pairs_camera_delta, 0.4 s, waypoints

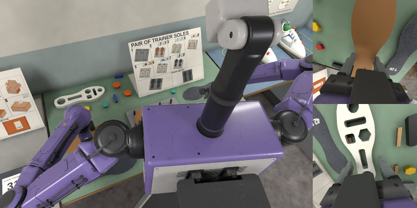R 287 -4 1182, -11 50 86, 38 82 -43, 75. L -307 152 984, -11 52 85, 45 79 -42, 57. Base. Camera 968, 5 -61 -79

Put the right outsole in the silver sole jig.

R: position x=+0 y=+0 z=+0 | L: position x=+117 y=-70 z=+52 rotation rx=-0.1 ry=-15.3 rz=-22.5 grip=-10 | base forward=+0 left=+0 turn_left=+0.0
